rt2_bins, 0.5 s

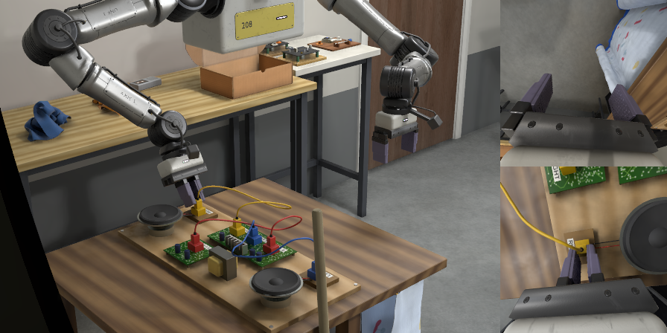R 306 -421 51, 53 -1 -85, -2 -100 0, 14. L 518 28 106, 0 0 -100, 0 -100 0, 94. Base. Camera 1651 -1389 807, -71 60 -38, 65 76 -2

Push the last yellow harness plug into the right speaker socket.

0 128 128 127 128 128 128 188 128 128 128 128 128 128 0 128 128 128
